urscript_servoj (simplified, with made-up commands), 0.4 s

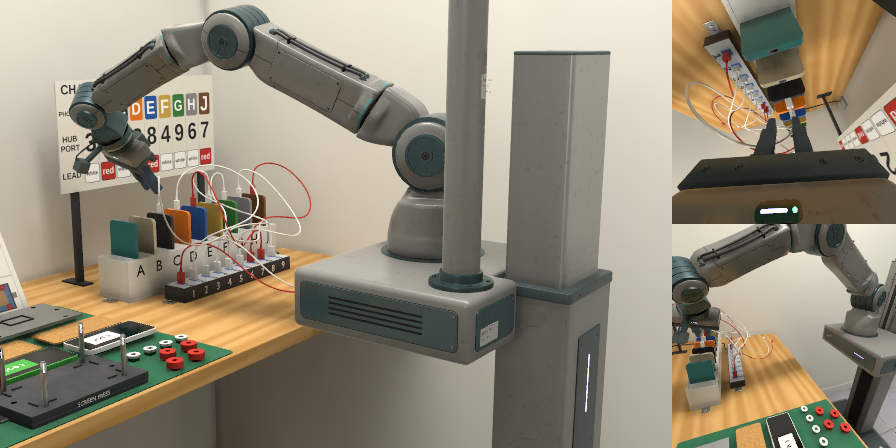R joints -18 57 -11 61 -34 72 -57, 723 7 222, 6 -65 -75, 99 -8 15, 21. Torso joints 588. Base. Camera -658 1197 503, 59 -78 -20, -79 -61 0
servoj([-0.3215, 0.9928, -0.1863, 1.0561, -0.5860, 1.2576, -0.9907])
rq_move(206)
set_torso([0.588])
set_base([0.000, 0.000, 0.0000])

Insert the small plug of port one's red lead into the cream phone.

servoj([-0.3870, 0.7260, -0.3243, 1.4461, -0.5574, 1.0209, -0.4442])
set_base([0.000, 0.000, -0.0002])
